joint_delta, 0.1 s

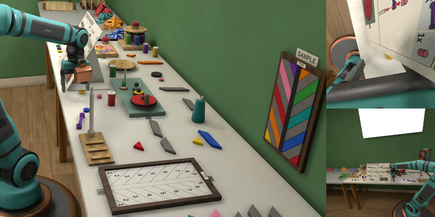R joints -23 -23 131 0 72 122, 378 138 31, 0 0 -100, 99 -16 0, 94. Base. Camera -343 -1340 690, 58 71 -41, 79 -60 8

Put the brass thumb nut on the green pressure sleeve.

R499504512500484501500 B500500500
